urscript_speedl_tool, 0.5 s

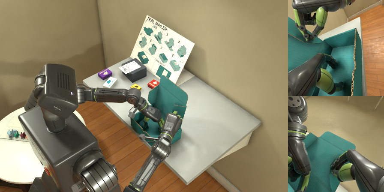R 134 1112 978, 34 55 76, 23 -83 50, 0, tips 15 41 124, 24 50 125, 6 49 124, -10 41 60, -22 40 55. L 35 1230 1010, 0 100 0, -97 0 26, 51, tips 15 -15 124, 24 -84 125, 6 -79 125, -10 -40 59, -21 -40 53. Base. Camera 2047, -1 70 71, 100 1 0

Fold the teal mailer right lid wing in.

speedl(in_tool([-0.016, 0.022, 0.033, 0.00, -0.02, 0.03]), a=5) # right
rq_move(255) # right
set_thumb([0.000, 0.000, 0.000]) # right
set_index([-0.002, -0.001, 0.000]) # right
set_middle([0.000, 0.000, 0.000]) # right
set_ring([0.000, 0.000, 0.000]) # right
set_little([0.000, 0.000, 0.000]) # right
speedl(in_tool([0.001, -0.002, 0.001, 0.00, 0.00, 0.00]), a=5) # left
rq_move(109) # left
set_thumb([0.000, 0.006, -0.001]) # left
set_index([0.000, -0.004, 0.000]) # left
set_middle([0.000, -0.006, 0.001]) # left
set_ring([-0.001, 0.000, 0.011]) # left
set_little([-0.001, 0.003, 0.009]) # left
set_base([0.000, 0.000, 0.000])
